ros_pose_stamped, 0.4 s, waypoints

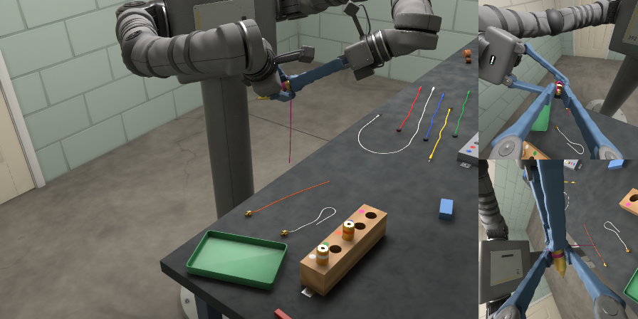R 556 7 1167, -57 53 -63, 72 -3 -69, 17. L 573 30 1184, -42 -80 -42, -76 57 -31, 12. Camera 1484 -338 1594, -83 21 -52, 28 96 -8
right_pose: {position: {x: 0.5564, y: 0.0066, z: 1.1670}, orientation: {x: -0.716, y: -0.550, z: 0.074, w: 0.425}}
right_gripper: {position: 0.0172}
left_pose: {position: {x: 0.5732, y: 0.0303, z: 1.1838}, orientation: {x: 0.302, y: -0.786, z: 0.355, w: 0.405}}
left_gripper: {position: 0.0122}

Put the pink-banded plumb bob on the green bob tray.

right_pose: {position: {x: 0.5565, y: 0.0065, z: 1.1677}, orientation: {x: -0.715, y: -0.551, z: 0.074, w: 0.424}}
right_gripper: {position: 0.0000}
left_pose: {position: {x: 0.5741, y: 0.0306, z: 1.1842}, orientation: {x: -0.147, y: -0.829, z: 0.514, w: 0.167}}
left_gripper: {position: 0.0078}
